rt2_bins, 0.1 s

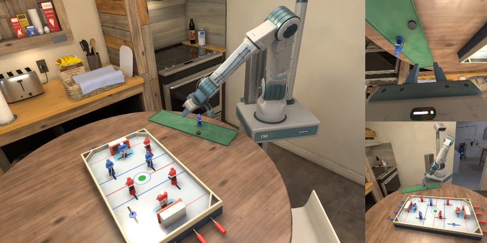R 110 -436 1085, -49 -41 -77, 63 -77 1, 38. Base. Camera 1148 -494 1677, -85 3 -52, 8 99 -8

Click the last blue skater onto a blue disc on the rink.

0 117 141 125 124 134 104 168 128 128 128
